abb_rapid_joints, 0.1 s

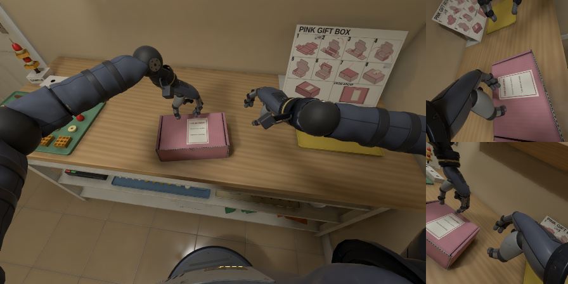R joints 67 69 -81 134 22 -53 80, 510 -187 191, 35 22 -91, 92 11 38, 44, tips 15 17 125, 24 76 126, 6 76 125, -10 40 66, -21 39 60. L joints 79 21 -83 75 89 -63 -22, 592 14 130, -5 14 -99, -31 94 15, 46, tips 14 -18 124, 24 -78 126, 6 -79 127, -10 -40 66, -21 -39 60. Torso joints 721. Base. Head -8 54. Camera 124 -12 603, 58 -8 -81, -14 -99 0
T_ROB_R: MoveAbsJ [66.9,69.0,-80.7,133.5,21.5,-52.5,79.9], vmax, fine, tool0;
T_ROB_R: g_MoveTo 44.2;
T_ROB_R: Set_thumb [15.0,17.1,124.5];
T_ROB_R: Set_index [23.5,76.0,125.5];
T_ROB_R: Set_middle [6.4,76.5,125.3];
T_ROB_R: Set_ring [-9.7,40.4,66.2];
T_ROB_R: Set_little [-21.4,38.7,59.8];
T_ROB_L: MoveAbsJ [78.6,21.1,-82.7,74.5,89.1,-63.5,-21.7], vmax, fine, tool0;
T_ROB_L: g_MoveTo 46.0;
T_ROB_L: Set_thumb [14.5,-17.5,124.2];
T_ROB_L: Set_index [23.8,-78.1,125.7];
T_ROB_L: Set_middle [6.0,-78.9,126.6];
T_ROB_L: Set_ring [-9.7,-40.1,66.4];
T_ROB_L: Set_little [-20.7,-39.3,59.5];
Set_torso [721.0];
Set_base [0.0,0.0,0.0];
Set_head [-8.0,54.1];

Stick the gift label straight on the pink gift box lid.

T_ROB_R: MoveAbsJ [66.9,68.8,-80.7,133.4,21.5,-52.5,79.9], vmax, fine, tool0;
T_ROB_R: Set_ring [-9.8,40.4,66.3];
T_ROB_R: Set_little [-21.3,38.7,59.8];
T_ROB_L: MoveAbsJ [77.9,29.4,-80.7,83.0,87.2,-60.1,-14.3], vmax, fine, tool0;
T_ROB_L: g_MoveTo 44.3;
T_ROB_L: Set_thumb [14.3,-16.9,124.1];
T_ROB_L: Set_index [23.8,-76.8,125.6];
T_ROB_L: Set_middle [5.9,-76.4,125.2];
T_ROB_L: Set_ring [-9.8,-39.6,65.9];
T_ROB_L: Set_little [-20.4,-39.3,59.5];
Set_base [-0.1,0.0,0.0];
